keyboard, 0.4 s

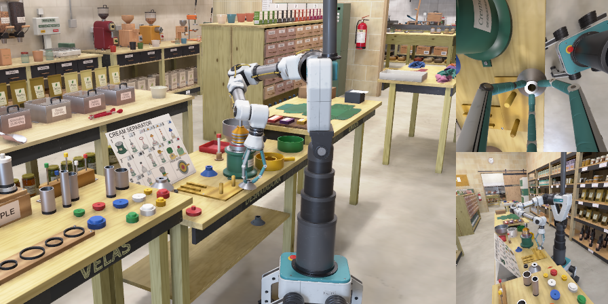R 88 737 2008, -14 99 0, 45 6 -89, 27, tips 0 -21 199, 17 10 199, -17 9 199. Base. Camera 773, 0 29 96, 100 0 0

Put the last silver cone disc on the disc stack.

> d1 r38 w6 x15
